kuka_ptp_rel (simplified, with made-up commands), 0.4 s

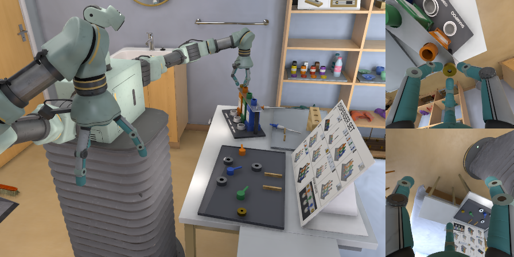R joints 168 73 -126 113 -130 165 57, 278 -417 1176, 0 0 -100, 0 100 0, 142, tips 0 -82 147, 71 41 147, -71 41 147. L joints 86 77 -70 60 -145 130 124, 406 676 965, 0 0 -100, -99 -15 0, 33, tips 0 25 147, 21 -12 147, -21 -12 146. Torso joints 317. Base. Camera 634 -894 1537, -27 84 -47, 95 30 -2

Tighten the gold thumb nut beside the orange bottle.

R: PTP_REL {A1 -0.15, A2 -0.04, A3 0.12, A4 -0.03, A5 0.05, A6 -0.06, A7 0.08}
L: PTP_REL {A1 -2.33, A2 -0.14, A3 1.85, A4 -0.04, A5 0.41, A6 -1.00, A7 9.34}
L: GRIP(10.2)
L: SET_thumb({thumb_x 0.0, thumb_y -5.8, thumb_z 0.0})
L: SET_index({index_x -5.1, index_y 3.1, index_z -0.7})
L: SET_middle({middle_x 5.8, middle_y 3.2, middle_z 0.0})
